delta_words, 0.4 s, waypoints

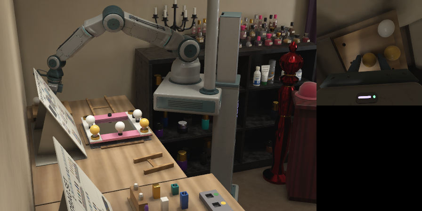R -532 721 1825, -22 98 -2, -10 0 100, 50. Base. Camera 760, 0 37 93, 100 0 0

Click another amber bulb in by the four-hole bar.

R right 1 close 40 B500500500
